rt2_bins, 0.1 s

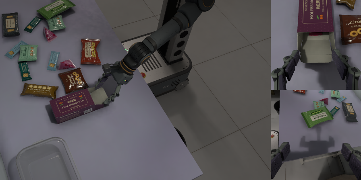R 498 -312 159, 27 74 -61, 96 -24 13, 106. L 579 461 43, 61 -1 -79, -1 -100 0, 73. Camera 853 1053 1049, -33 -46 -83, -88 45 10

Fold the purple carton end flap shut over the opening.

0 128 128 128 128 128 128 0 128 128 128 128 128 128 82
